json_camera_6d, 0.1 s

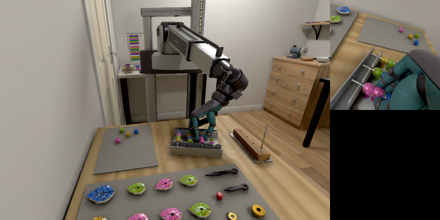R 128 95 614, -3 100 6, -99 -3 12, 12, tips 15 34 122, 23 61 123, 7 60 122, -8 29 65, -17 31 57. Camera 372, -2 -92 -40
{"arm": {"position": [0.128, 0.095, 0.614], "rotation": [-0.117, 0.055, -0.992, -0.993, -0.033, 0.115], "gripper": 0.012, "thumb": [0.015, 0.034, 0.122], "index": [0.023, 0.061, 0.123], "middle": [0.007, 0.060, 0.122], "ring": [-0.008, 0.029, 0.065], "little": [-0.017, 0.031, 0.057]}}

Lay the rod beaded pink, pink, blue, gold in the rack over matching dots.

{"arm": {"position": [0.128, 0.094, 0.613], "rotation": [-0.117, 0.055, -0.992, -0.993, -0.033, 0.115], "gripper": 0.013, "thumb": [0.015, 0.033, 0.122], "index": [0.023, 0.062, 0.123], "middle": [0.007, 0.061, 0.122], "ring": [-0.008, 0.029, 0.064], "little": [-0.016, 0.031, 0.057]}}
